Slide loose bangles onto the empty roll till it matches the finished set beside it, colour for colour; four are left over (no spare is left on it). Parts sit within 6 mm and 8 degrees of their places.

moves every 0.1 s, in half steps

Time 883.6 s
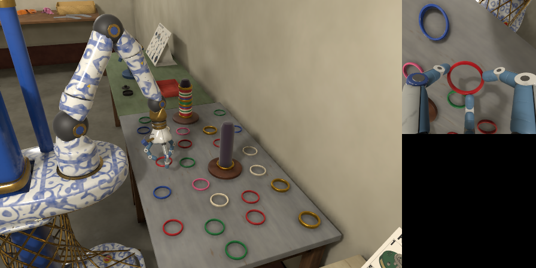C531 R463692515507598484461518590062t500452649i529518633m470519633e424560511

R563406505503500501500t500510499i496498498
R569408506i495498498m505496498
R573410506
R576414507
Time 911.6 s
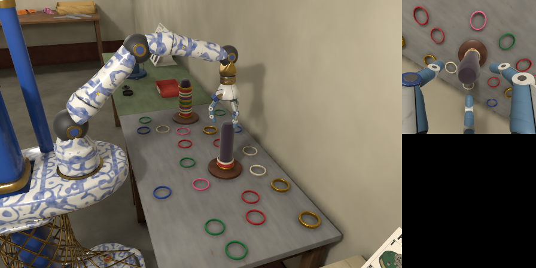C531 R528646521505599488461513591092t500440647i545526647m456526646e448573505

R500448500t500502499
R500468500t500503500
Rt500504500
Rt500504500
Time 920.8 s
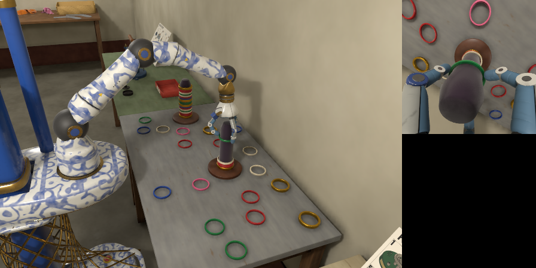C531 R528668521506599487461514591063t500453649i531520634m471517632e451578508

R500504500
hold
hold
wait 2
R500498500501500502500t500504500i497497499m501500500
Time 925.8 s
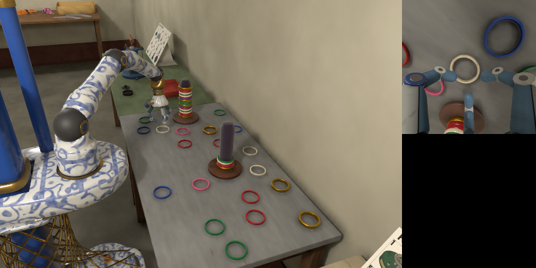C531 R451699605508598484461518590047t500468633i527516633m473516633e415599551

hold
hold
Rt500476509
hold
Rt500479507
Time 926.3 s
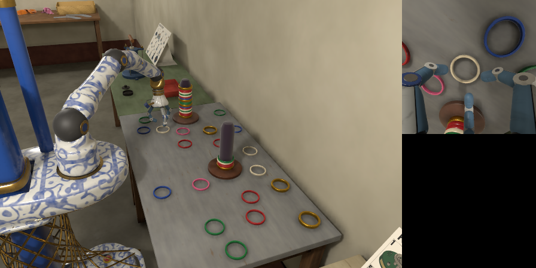C531 R451699605508598484461518590061t500447641i527516633m473516633e415599551

Rt500490504
Rt500494503
Rt500495502
Rt500493502
Rt500492502
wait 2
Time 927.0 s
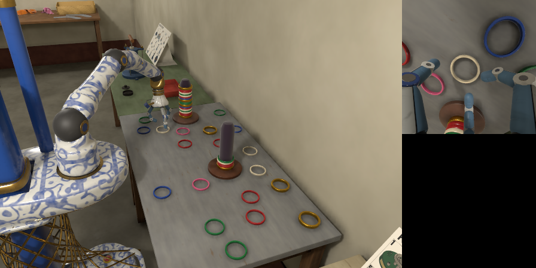C531 R451699605508598484461518590072t500431647i527516633m473516633e415599551

R499516503
R499530503
R499536503
R500532500t500499500
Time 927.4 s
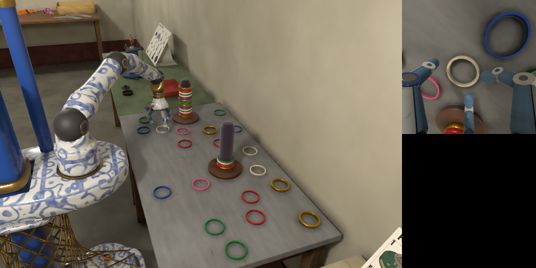C531 R451704606507598483461518590072t500431647i527516633m473516633e416603552

R500526500
R500516500
R500506500
R499502498
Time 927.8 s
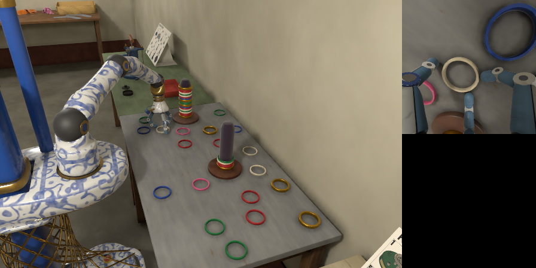C531 R451708606508598484461518590073t500430647i527516633m473516633e416605553

hold
hold
Rt500509501
Rt500517502
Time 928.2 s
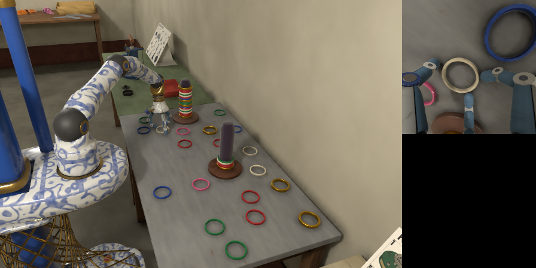C531 R451708606508598484461518590069t500435648i527516633m473516633e416605553

Rt500517502
Rt500516501
Rt500516500
Rt500516499
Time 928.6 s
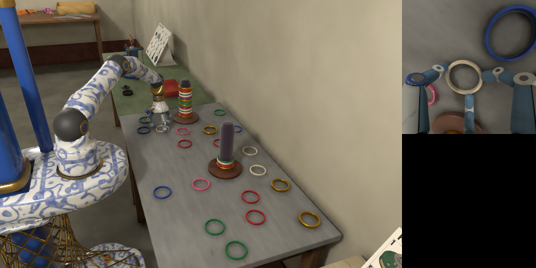C531 R451708606508598483461518590062t500449649i528517633m471517633e416605553

hold
Rt500511499i498498499m502498499
Ri497497499
Rm503498499
Ri496497498
hold
R500500500
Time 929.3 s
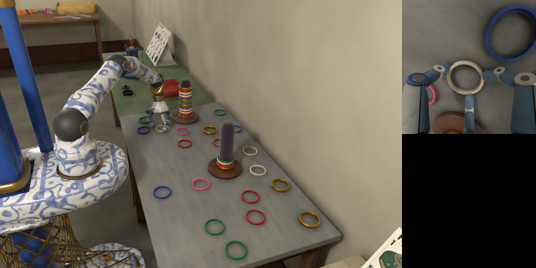C531 R451708606508598483461518590062t500451649i529518633m471518633e416605553

R506484494
R514462485e498468489
R528436469
R537422457
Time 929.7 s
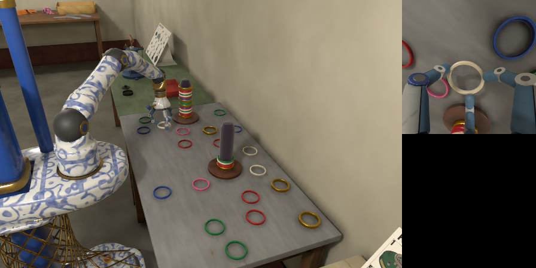C531 R455698601508598484461518590062t500452649i529518633m471519633e416598550

R546416448
R552416442501500502500
R555420440
R557422439
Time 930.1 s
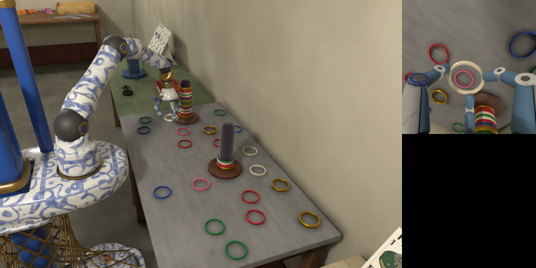C531 R466681589507599485461516591062t500452649i529518633m471519633e420583540

R559426438
R559430435
R560434432500500500500
R562436431e512464458
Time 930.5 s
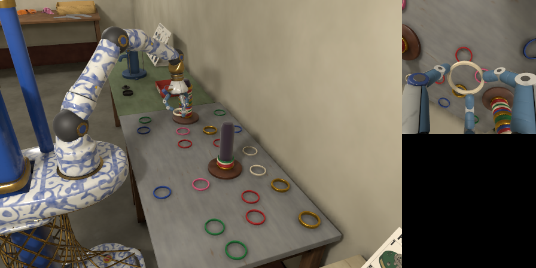C531 R478666576507599486461516591062t500452649i529518633m471519633e423573530

R562440429e514470461
R565442429500500500500e519476461
R568448426e523482461
R569452425500500500500e524488463
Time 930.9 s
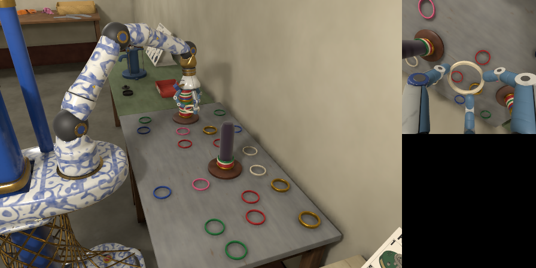C531 R492655560506599486461516591062t500452649i529518633m471519633e427568522

R569456425e526492466
R570462422500500500500e529496467
R574466420e533500469
R574472420502500499500e536504470
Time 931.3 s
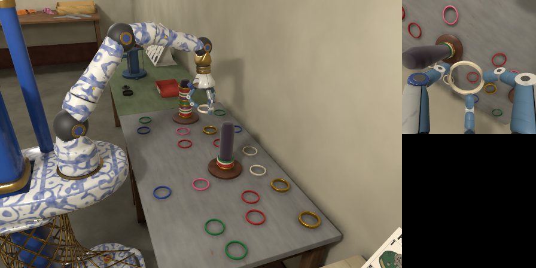C531 R508647544506599486461515591062t500452649i529518633m471519633e433567514

R573480418e539508472
R573486418500500500500e542516473
R569492425500500500500e543520475
R563496433e540520477
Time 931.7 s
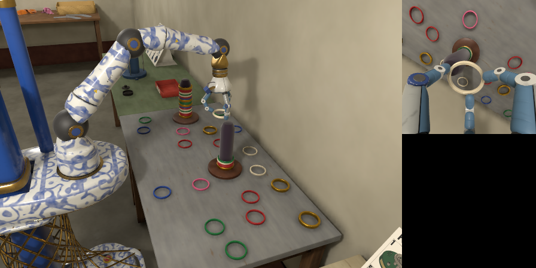C531 R523644527505599487461514591062t500452649i529518633m471519633e442570508

R543500451
R527500470
R512500486
hold
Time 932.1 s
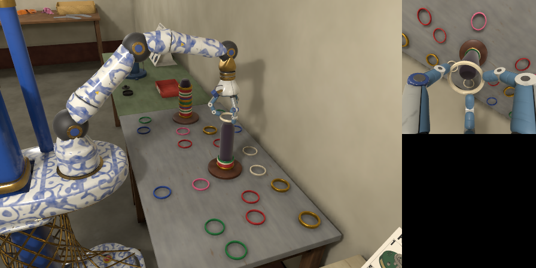C531 R528644521505599487461514591062t500452649i529518633m471519633e447572506

hold
hold
hold
hold
R500516500
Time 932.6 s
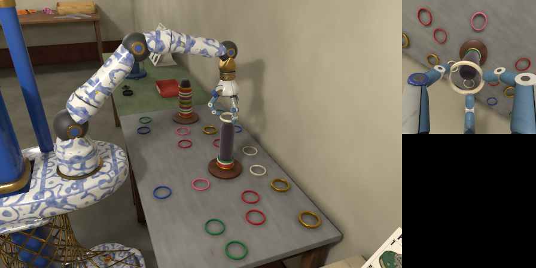C531 R528644521506599487461514591062t500452649i529518633m471519633e447572506

R497534499
R497542499
R500542500
R500544500
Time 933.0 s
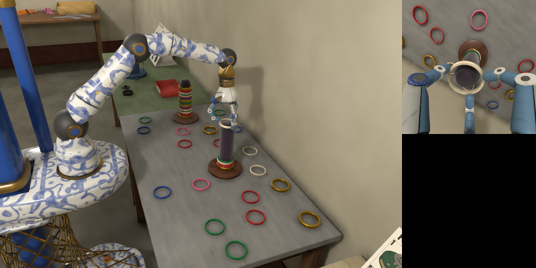C531 R527652521506599487461514591062t500452649i529518633m471519633e447573506

R500548500
R500554500
R500560500
R500550500
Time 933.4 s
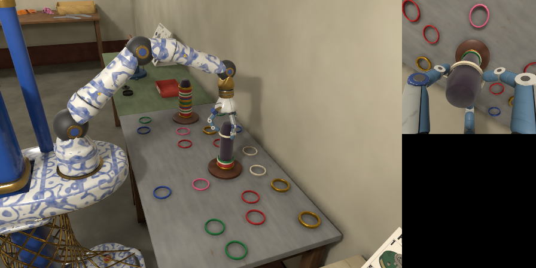C531 R527664521506599487461514591062t500452649i529518633m471519633e450576508

R500532500
R500514500
R500504500
hold
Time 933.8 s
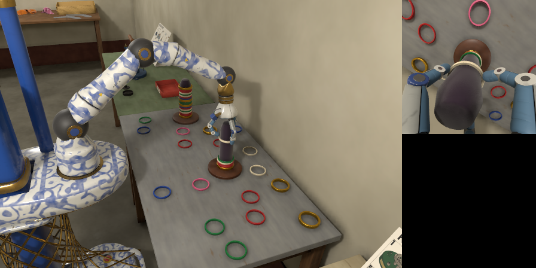C531 R527668521506599487461514591062t500452649i529518633m471519633e451578508

hold
R500496500t500507499i497497498m502498499
Rt500502500i499499500m501499500
R500494500t500499500i500500501m500500501
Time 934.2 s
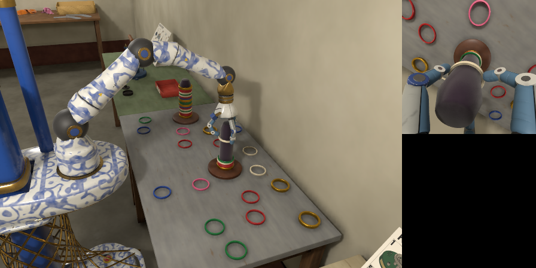C531 R527668521506599487461514591062t500452649i529519633m471519633e450577508

R500490500t500498500i501501502m499501502
R499476498t500498501i502501503m498501503
R499462498t500497500i503501503m497502503
R500440500t500492499i506503509m494503509
